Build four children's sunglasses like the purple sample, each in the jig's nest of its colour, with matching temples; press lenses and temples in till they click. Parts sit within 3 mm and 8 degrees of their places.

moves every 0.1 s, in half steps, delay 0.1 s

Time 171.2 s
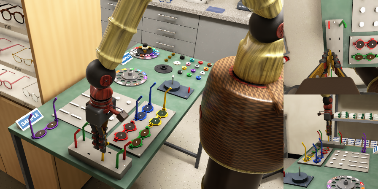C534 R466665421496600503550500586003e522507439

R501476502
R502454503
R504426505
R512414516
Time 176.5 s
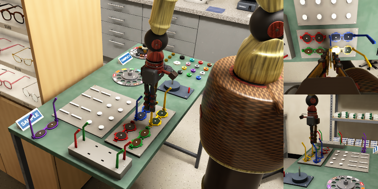C534 R509663476499600501550500587010e536493474

hold
R502478503
R503456500
R500430497
R498420484500500500506
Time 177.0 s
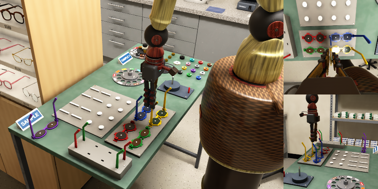C534 R509655475499600501550500587010e542487473

R479436451
R461468416500500500500
R449492395
R449500390501500502500
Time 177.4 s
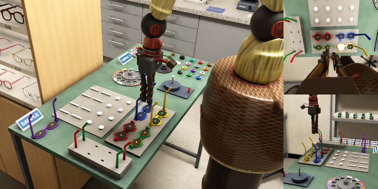C534 R502647461498600501550500587010e547483464

R451500391501500502500
R453498392
R454496394500500503500
R454498394
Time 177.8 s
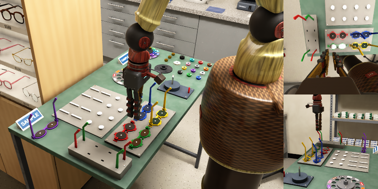C534 R491647438498600504550498587016e543487452

R454500394500502503500
R453502396
R462506413
R473512437500500503500
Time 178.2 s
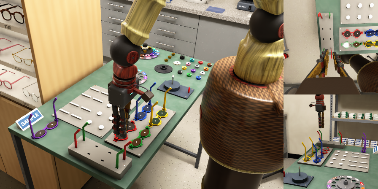C534 R482648417497600505551498586016e538493440

R487516467
R497516487
R502508499
R501502502
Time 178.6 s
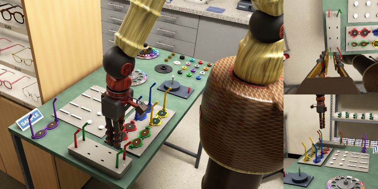C534 R480651412496600505551498586016e536496437

hold
hold
R502508503
R501522504
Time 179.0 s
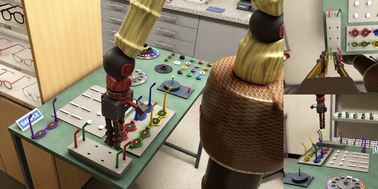C534 R479652412496600504551498586016e536497436

R502540506
R501548504
R501546504
R500532503498500501484
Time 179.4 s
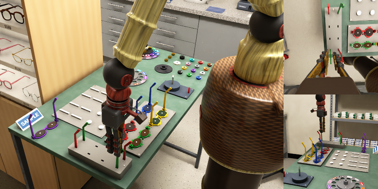C534 R479662413496600505551498586016e531503434

R502518503
R502508503
R502502503
hold
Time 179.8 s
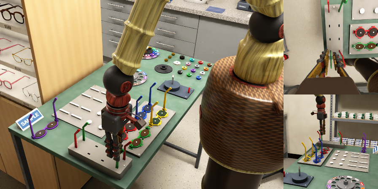C534 R479665413496600504551499586010e529505434

hold
hold
hold
hold
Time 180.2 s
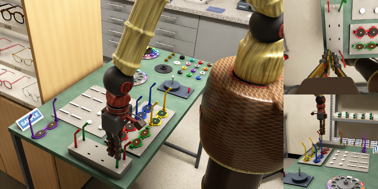C534 R479665413496600504551499586003e529505434

R504480502
R502458503
R501432504
R501418514
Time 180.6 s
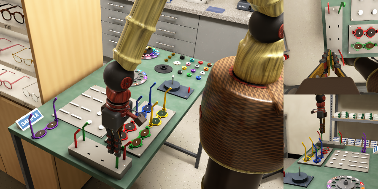C534 R479658414495600504551499586003e533500436

R504430543
R513454577
R524478598499500498500
R535490602499500498500
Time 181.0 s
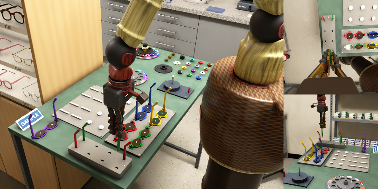C534 R481648426496600503550500586003e538491446

R543496599500500497500
R549498597500500497500
R550498595
R553498596
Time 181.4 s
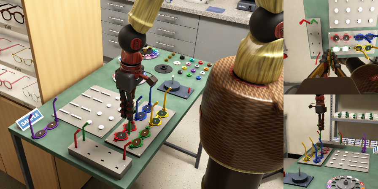C534 R490648446497600502550500586003e542487457

R557498595500500497500
R557498590
R548498574500500497500
R539500556
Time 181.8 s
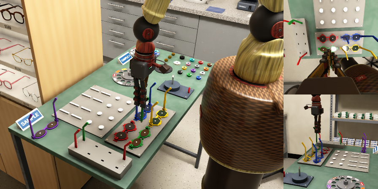C534 R501648464498600501550501586003e547484467

R526502536500500497500
R515504522
R506500511
R504498505
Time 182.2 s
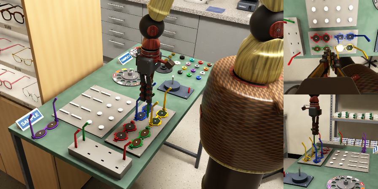C534 R504649469499600501550500586003e547484470

hold
hold
R504516502
R506534501
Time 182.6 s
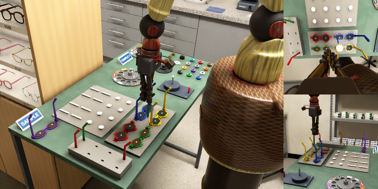C534 R505650469499600501550500586003e546485470

R506544501
R503540500
R504530502
R502518503
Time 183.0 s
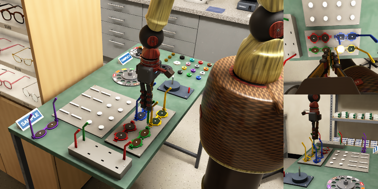C534 R505659469499600501550499586003e539491469

R504510502
R504508502
R501508502
R501506502
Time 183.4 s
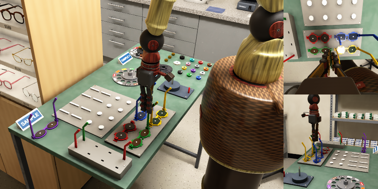C534 R505661469499600501550500586003e537493469

R501502502
hold
hold
R504502502
R502508503
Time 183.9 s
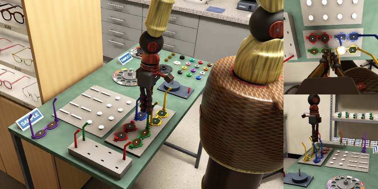C534 R505662469499600501550500586003e536493469

R501518502
R501526502
R501528502
hold
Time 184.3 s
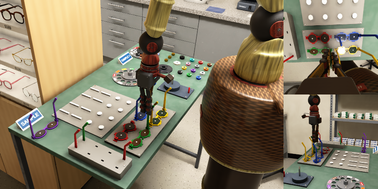C534 R505663469499600501550500586003e535494469

R503528500
hold
R506526501
R506512501
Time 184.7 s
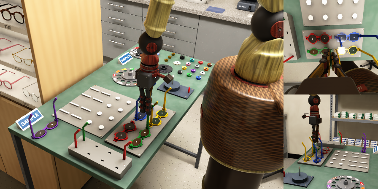C534 R504663470500600501550500586003e535494469

R506500501498502501510
R506498501500502500504
hold
hold
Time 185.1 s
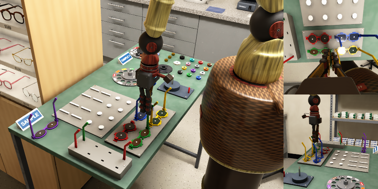C534 R504663470500600501551500586003e535494469

hold
R504496502
hold
hold
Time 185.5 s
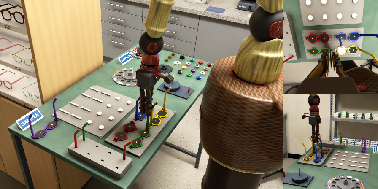C534 R505663469499600501551500586010e536494469

R501480502
R501458502
R502432499
R501422492498500501506
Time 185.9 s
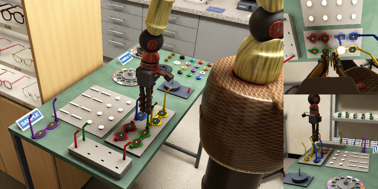C534 R505658469499600501551500586010e542488469

R486436460
R472464426500500500500
R460486404503500500500
R458496398
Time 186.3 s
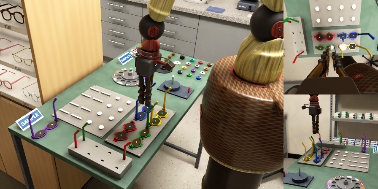C534 R501647459498600501551500586011e547484462

R459500400501498502500
R463498402500498503500
R464498403500500503500
R464500406500502503500
